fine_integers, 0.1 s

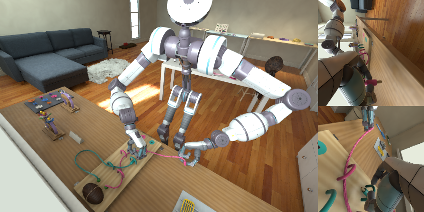R 648 42 60, 44 -1 -90, 3 100 0, 9, tips 24 37 132, 26 79 135, 8 54 92. L 509 301 57, 82 0 -57, 0 100 -1, 3, tips 23 -40 134, 27 -72 136, 9 -55 82. Base. Camera 1014 422 813, -69 -43 -59, -57 82 5
64761,4187,5962,340,26869,-66,941,2445,3660,13246,2629,7893,13517,819,5389,9225,50908,30123,5662,-92,21772,-56,307,2298,-3965,13359,2719,-7156,13578,876,-5466,8172,0,0,0

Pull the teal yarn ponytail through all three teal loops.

64481,4148,4554,446,25850,-85,1061,2429,3657,13312,2598,7989,13597,806,5405,9324,50912,30129,5656,-98,21771,-47,0,2340,-4360,13236,2699,-6823,13431,874,-5464,8183,-4,-2,0
